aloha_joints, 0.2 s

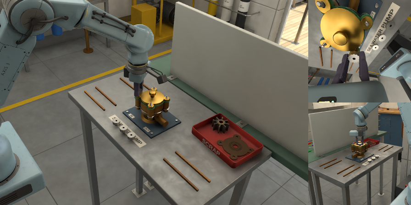R joints 34 27 26 99 -32 67 -144, 538 -132 119, 0 0 -100, -84 -54 0, 25. Torso joints 479. Base. Camera 31 -811 717, 52 61 -60, 78 -63 4
[0.596, 0.469, 0.452, 1.733, -0.556, 1.167, -2.521, 0.34, 0.479, 0.000, 0.000, 0.000]

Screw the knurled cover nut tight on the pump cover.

[0.544, 0.455, 0.385, 1.742, -0.514, 1.153, -2.248, 0.21, 0.479, 0.000, 0.000, 0.000]
